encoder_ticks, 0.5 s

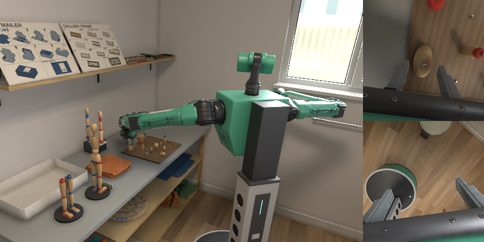R joints 23 86 -21 123 -92 93 -146, 419 -457 280, 0 0 -100, 0 -100 0, 110. L joints 62 52 -76 51 94 -62 -49, 695 546 55, 19 -18 -97, -68 -73 1, 49. Torso joints 701. Base. Camera -1159 783 927, 89 -30 -34, -30 -95 6
2313,3031,1804,3447,1003,3110,390,110,2749,2641,1185,2633,3117,1338,1488,49,701,0,0,2048

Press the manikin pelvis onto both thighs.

2312,3032,1804,3448,1004,3109,390,110,2727,2600,1192,2575,3117,1360,1462,49,701,0,0,2048
